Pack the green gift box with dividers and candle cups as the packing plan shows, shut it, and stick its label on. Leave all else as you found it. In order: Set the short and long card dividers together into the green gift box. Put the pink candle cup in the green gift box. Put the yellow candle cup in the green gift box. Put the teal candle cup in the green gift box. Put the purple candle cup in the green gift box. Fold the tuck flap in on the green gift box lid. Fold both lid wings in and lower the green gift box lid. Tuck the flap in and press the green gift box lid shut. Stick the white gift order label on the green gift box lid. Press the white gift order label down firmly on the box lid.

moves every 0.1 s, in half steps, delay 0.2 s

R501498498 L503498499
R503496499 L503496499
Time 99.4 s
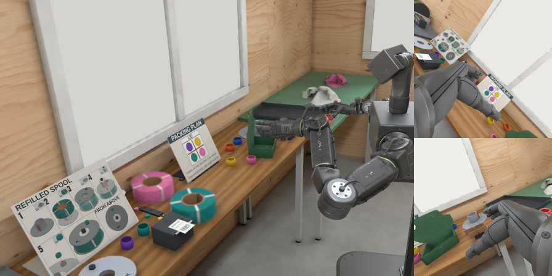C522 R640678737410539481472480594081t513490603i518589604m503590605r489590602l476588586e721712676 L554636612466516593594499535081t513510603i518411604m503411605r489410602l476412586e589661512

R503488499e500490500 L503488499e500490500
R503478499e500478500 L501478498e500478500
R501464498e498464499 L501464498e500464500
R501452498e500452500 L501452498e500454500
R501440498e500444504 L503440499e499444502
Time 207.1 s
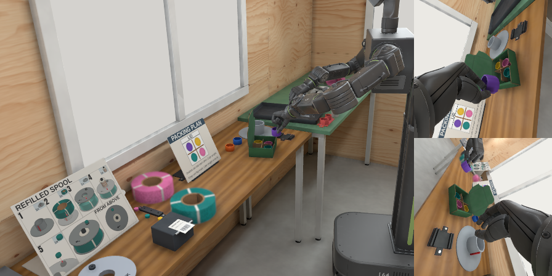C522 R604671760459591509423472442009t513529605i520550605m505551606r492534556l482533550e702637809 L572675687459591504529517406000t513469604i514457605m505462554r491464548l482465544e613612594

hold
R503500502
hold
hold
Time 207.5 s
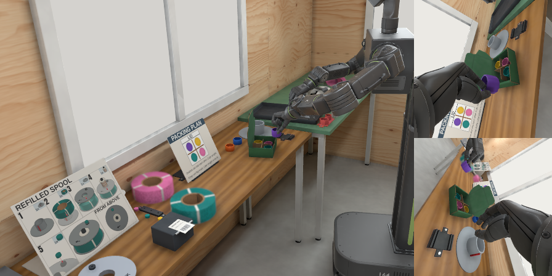C522 R604671759460591510423472442009t513529605i520550605m505551606r492534556l482533550e702636809 L572675686459591504529517406000t513469604i514457605m505462554r491464548l482465544e613612594

hold
hold
L490502513497502501500
L479508532495506501500
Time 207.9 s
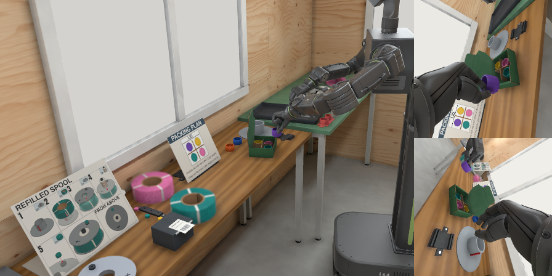C522 R604671759460591509423472442009t513529605i520550605m505551606r492534556l482533550e702636809 L572675686459591504529517406000t513469604i514457605m505462554r491464548l482465544e613612594

L461518556490510501500
L448530574486514501500
L437540589485516503500
L434552594482518503500
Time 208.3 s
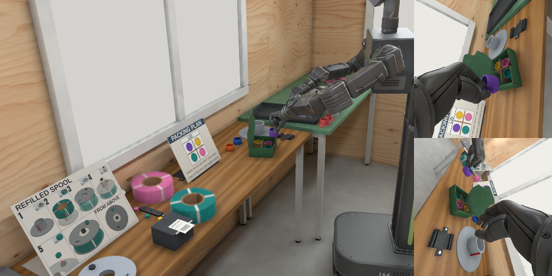C522 R604671759460591510423472442009t513529605i520550605m505551606r492534556l482533550e702636809 L568677691459591503525514404000t513469604i514457605m505462554r491464548l482465544e610612599

L436558590484516504500
L440560583484516504500
L452552567488512505500
L464542551491510504500
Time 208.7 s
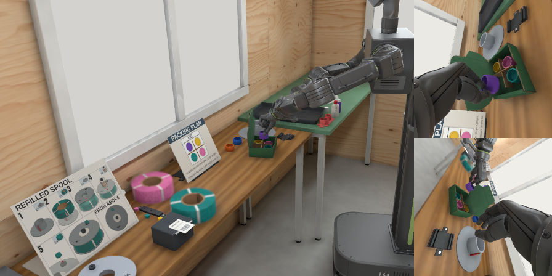C522 R604671759460591510423472442009t513529605i520550605m505551606r492534556l482533550e702636809 L558685706458591498516505401000t513468604i514457606m505462554r491464548l482465544e600613617

L479524529
L489512515
Lt500491497i501504498
hold
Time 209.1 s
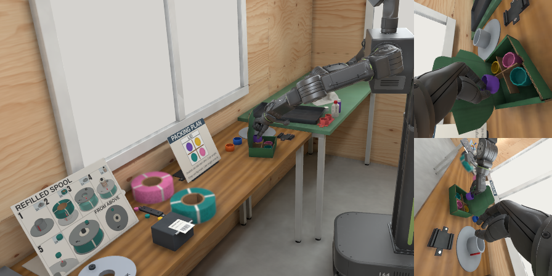C522 R604671759460591509423472442009t513529605i520550605m505551606r492534556l482533550e702636809 L552692714456590495511500401000t513468604i514457606m505462554r491464548l482465544e597614633

hold
hold
L501502498506500501500
L501508498512500500500
